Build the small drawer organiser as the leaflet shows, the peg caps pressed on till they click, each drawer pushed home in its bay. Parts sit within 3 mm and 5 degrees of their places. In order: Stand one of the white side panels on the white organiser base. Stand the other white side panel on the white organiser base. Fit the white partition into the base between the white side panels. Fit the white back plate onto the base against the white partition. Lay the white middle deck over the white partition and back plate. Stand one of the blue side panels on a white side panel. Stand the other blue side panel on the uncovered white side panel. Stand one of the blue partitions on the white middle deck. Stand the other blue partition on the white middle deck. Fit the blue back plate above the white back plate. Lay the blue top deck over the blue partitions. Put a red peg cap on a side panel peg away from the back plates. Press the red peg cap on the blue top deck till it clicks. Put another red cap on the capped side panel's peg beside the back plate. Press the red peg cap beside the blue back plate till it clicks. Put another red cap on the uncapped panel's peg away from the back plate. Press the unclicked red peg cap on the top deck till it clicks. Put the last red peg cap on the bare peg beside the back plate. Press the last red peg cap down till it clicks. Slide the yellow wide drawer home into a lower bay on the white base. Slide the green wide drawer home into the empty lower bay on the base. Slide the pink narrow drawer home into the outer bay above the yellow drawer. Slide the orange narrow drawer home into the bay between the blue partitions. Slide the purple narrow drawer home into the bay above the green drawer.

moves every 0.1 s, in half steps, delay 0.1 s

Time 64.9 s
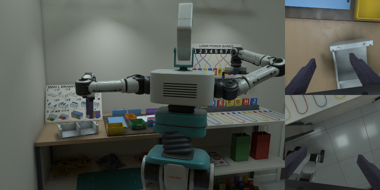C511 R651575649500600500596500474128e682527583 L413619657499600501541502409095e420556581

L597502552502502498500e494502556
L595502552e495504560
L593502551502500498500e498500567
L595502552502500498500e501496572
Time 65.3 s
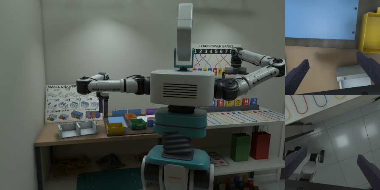C511 R651575649500600500596500474128e682527583 L437619669498600503540503409128e418555597

L596504550502502500500
L595502552504502501500
L595502552
L595502552502502498500
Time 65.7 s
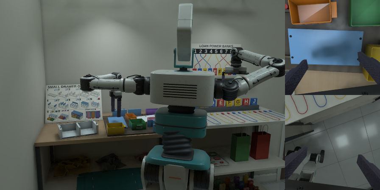C511 R651575649500600500596500474128e682527583 L458620680498600505540505408128e421555616

L595502552502502498500
L595502552
L595502552504502501500e544496587
Re500496498 L593502551e551492583
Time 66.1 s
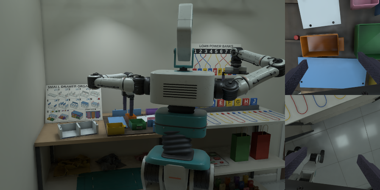C511 R651575649500600500596500474128e682527583 L477620690498600505539506408128e427555631

L594502549504500499500e558496580
L595502552e563498575
L595502552504502499500e570498573
L595504552e575500568
